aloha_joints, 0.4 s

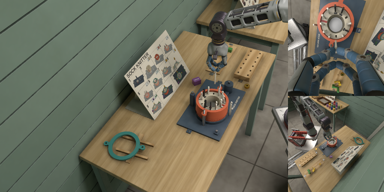R joints 30 6 109 0 66 -9, 692 -223 259, 0 0 -100, 93 -36 0, 0, tips 18 -7 145, 18 8 146, -18 5 145, -18 -5 145. Torso joints 312. Camera 1029 940 1335, 2 -69 -72, -99 8 -10
[0.530, 0.104, 1.896, 0.001, 1.144, -0.158, 0.00, 0.018, -0.007, 0.145, 0.018, 0.008, 0.146, -0.018, 0.005, 0.145, -0.018, -0.005, 0.145, 0.312]

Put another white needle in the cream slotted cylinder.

[0.510, 0.131, 1.972, -0.001, 1.031, -0.136, 0.00, 0.018, 0.015, 0.133, 0.018, -0.024, 0.125, -0.018, -0.025, 0.125, -0.018, 0.025, 0.125, 0.312]
